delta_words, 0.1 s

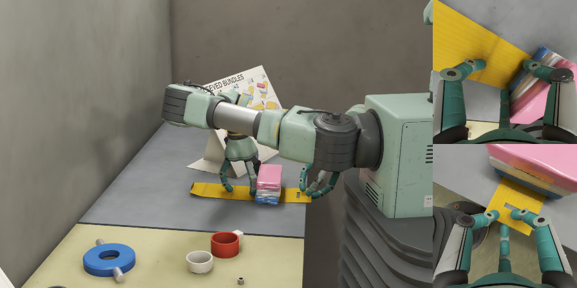R 255 653 1523, -56 81 -17, 14 29 95, 24, tips 0 -20 146, 17 10 147, -18 10 147. L 78 651 1556, 13 99 -2, 62 -7 78, 74, tips 0 45 146, 39 -23 146, -39 -23 146. Base. Camera 674, 0 32 95, 100 1 0

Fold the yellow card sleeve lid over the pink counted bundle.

R right 0 tipaway 0 close 2t500500500i500500500m503500499 L right 6 down 1 near 1 tipaway 0 close 1t500500500i499501500m500500500 B500500500
